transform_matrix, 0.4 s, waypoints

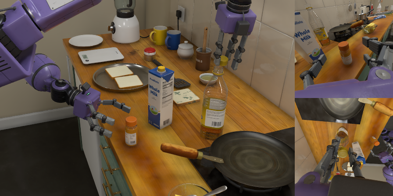R 449 -714 325, 11 14 -98, -60 80 4, 34. L 324 -406 92, 1 -97 -23, -100 -1 0, 116. Camera -585 -923 763, 79 36 -49, 42 -91 0
right matrix: -0.789 -0.604 0.108 0.449 -0.590 0.795 0.137 -0.714 -0.169 0.044 -0.985 0.325; gripper: 0.034
left matrix: 0.004 -1.000 0.009 0.324 -0.227 -0.010 -0.974 -0.406 0.974 0.002 -0.227 0.092; gripper: 0.116

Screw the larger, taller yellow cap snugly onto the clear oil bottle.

right matrix: -0.662 -0.739 0.124 0.457 -0.726 0.673 0.139 -0.730 -0.187 0.002 -0.982 0.310; gripper: 0.000
left matrix: 0.004 -1.000 0.009 0.324 -0.226 -0.010 -0.974 -0.406 0.974 0.002 -0.226 0.092
